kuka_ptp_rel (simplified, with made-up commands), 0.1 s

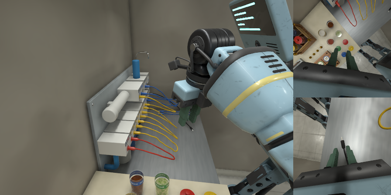R joints 107 82 -113 99 118 -66 -105, 354 -415 73, -18 49 -86, 95 33 -1, 25. L joints 127 56 -64 105 109 -108 1, 450 273 458, 14 -21 -97, -82 -57 0, 26. Torso joints 431. Base. Camera 496 688 693, 15 -91 -38, -99 -15 -3

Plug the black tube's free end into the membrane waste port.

R: PTP_REL {A1 -1.23, A2 -0.80, A3 -0.22, A4 -0.59, A5 0.68, A6 1.24, A7 -0.80}
